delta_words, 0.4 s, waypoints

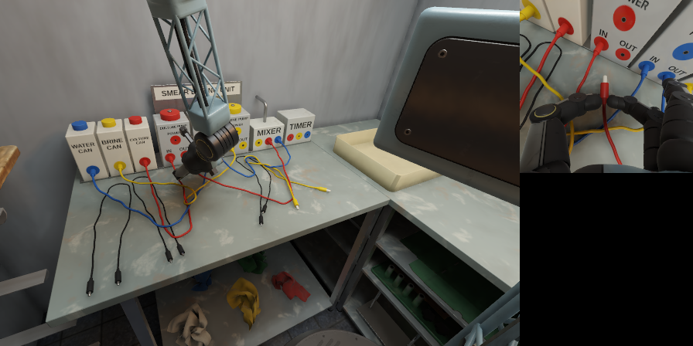R -200 471 699, -41 71 58, 69 -18 70, 7, tips 0 -19 158, 30 102 173, 0 11 161, -30 95 176. Camera 1332, 4 56 83, 100 -7 0

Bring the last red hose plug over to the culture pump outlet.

R left 20 down 13 away 46 tipnear 5 cw 19 tipright 6 close 7t500514492i500494503m500479486r500500500
